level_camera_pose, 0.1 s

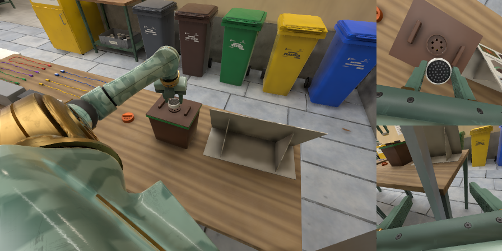R 381 648 -85, -8 15 99, 100 -2 8, 110. L -58 462 577, 4 95 30, 99 0 -12, 46. Base. Head 48 47. Camera 739, 0 73 69, 100 0 0
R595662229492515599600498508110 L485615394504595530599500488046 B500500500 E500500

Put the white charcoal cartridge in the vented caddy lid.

L484622402504595531599500487037
